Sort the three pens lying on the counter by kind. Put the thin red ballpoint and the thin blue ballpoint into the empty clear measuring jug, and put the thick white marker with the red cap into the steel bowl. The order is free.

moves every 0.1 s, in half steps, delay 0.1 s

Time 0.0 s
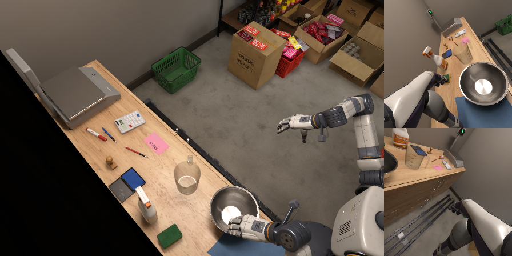C557 R614766414500600500410500544096t515488623i521606624m504606625r487607622l472604602e697754449 L553754309500600500590500456096t515512623i521394624m504394625r487393622l472396602e594752232

hold
R500496500 L500496500
R500486500e500486500 L500486500e500486500
R500472500e500470500 L500472500e500470500
R500458500e500458500 L500458500e500458500
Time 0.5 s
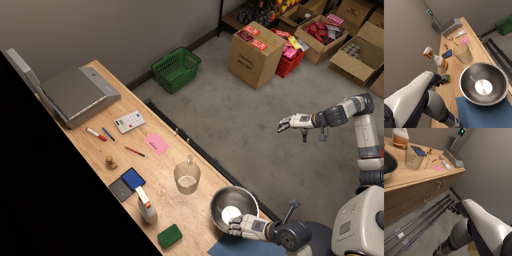C557 R614764414500600500410500544096t515488623i521606624m504606625r487607622l472604602e696753449 L553752309500600500590500456096t515512623i521394624m504394625r487393622l472396602e594751232

R500448500e499454498 L500448500e499454504
R500448500e499454498 L500448500e501452504
R500456500e498458499 L500456500e499458502
R500460500e500460500 L500460500e500460500
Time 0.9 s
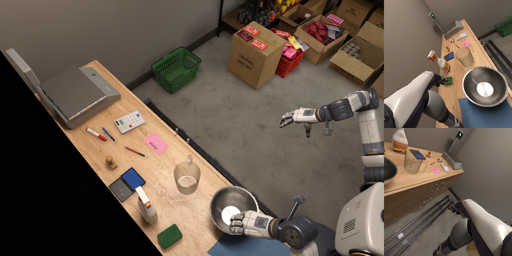C557 R614754414500600500410500544096t515488623i521606624m504606625r487607622l472604602e696743448 L553743309500600500590500456096t515512623i521394624m504394625r487393622l472396602e594742233

R500460500e500460500 L500460500e500460500
R500460500e500460500 L500460500e500460500
R500460500e500460500 L500460500e500460500
R500462500e500460500 L500462500e501460498
